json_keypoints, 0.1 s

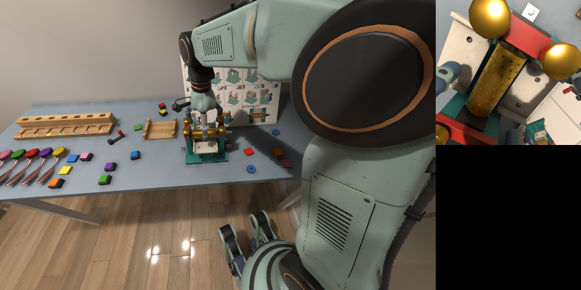R 457 100 114, -7 3 -100, 96 -25 -7, 111, tips 0 -64 147, 53 34 147, -52 36 146. Base. Camera 76 185 507, 57 -20 -80, -34 -94 0
{"arm": {"points": [464.7, 97.2, 234.0, 393.8, 117.0, 118.9, 519.8, 83.8, 109.7], "thumb": [0.0, -63.8, 146.7], "index": [53.2, 33.9, 146.9], "middle": [-52.0, 35.6, 146.3]}, "base": [0.0, 0.0, 0.000]}

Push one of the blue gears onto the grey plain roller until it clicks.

{"arm": {"points": [464.8, 97.3, 252.0, 393.2, 117.1, 137.0, 520.3, 83.6, 127.6], "thumb": [0.0, -64.0, 146.6], "index": [55.4, 32.2, 146.9], "middle": [-55.3, 32.4, 147.2]}}
